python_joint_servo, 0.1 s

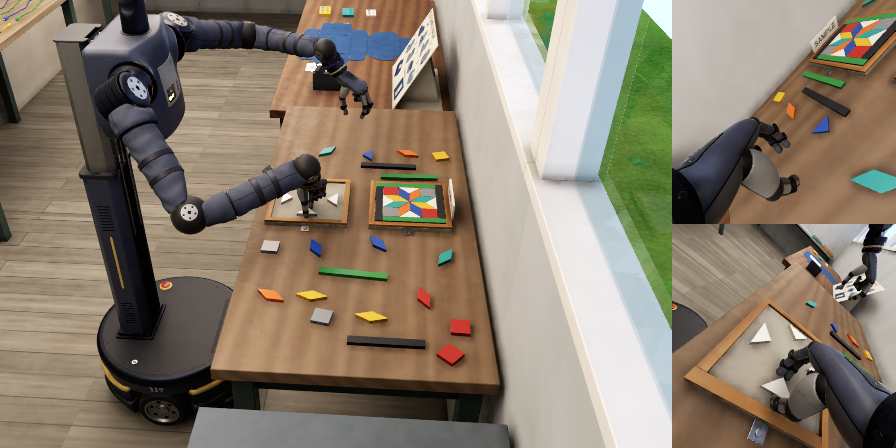R joints 35 31 -34 90 75 -84 -58, 507 -144 28, 0 0 -100, 1 100 0, 29, tips 15 24 125, 24 68 126, 6 68 126, -10 40 63, -22 40 56. L joints 60 56 -62 92 62 -57 20, 621 301 112, 1 0 -100, -97 26 -1, 42, tips 15 -18 124, 24 -75 125, 6 -75 125, -10 -40 66, -22 -39 59. Torso joints 733. Base. Camera 689 -1705 1095, -5 81 -58, 100 6 0
right.servo_j([0.612, 0.546, -0.593, 1.571, 1.317, -1.469, -1.004])
right.gripper.move(0.029)
right.move_thumb(0.015, 0.024, 0.125)
right.move_index(0.024, 0.068, 0.126)
right.move_middle(0.006, 0.068, 0.126)
right.move_ring(-0.010, 0.040, 0.063)
right.move_little(-0.022, 0.040, 0.056)
left.servo_j([1.044, 0.974, -1.078, 1.604, 1.075, -1.001, 0.348])
left.gripper.move(0.042)
left.move_thumb(0.015, -0.018, 0.124)
left.move_index(0.024, -0.075, 0.125)
left.move_middle(0.006, -0.075, 0.125)
left.move_ring(-0.010, -0.040, 0.066)
left.move_little(-0.022, -0.039, 0.059)
torso.move(0.733)
base.move(0.000, 0.000, 0.000)

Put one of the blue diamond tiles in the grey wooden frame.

right.servo_j([0.625, 0.550, -0.589, 1.588, 1.324, -1.485, -0.985])
right.move_thumb(0.015, 0.025, 0.125)
right.move_index(0.024, 0.069, 0.126)
right.move_ring(-0.010, 0.040, 0.065)
right.move_little(-0.021, 0.039, 0.057)
left.move_thumb(0.015, -0.019, 0.124)
left.move_little(-0.021, -0.039, 0.058)
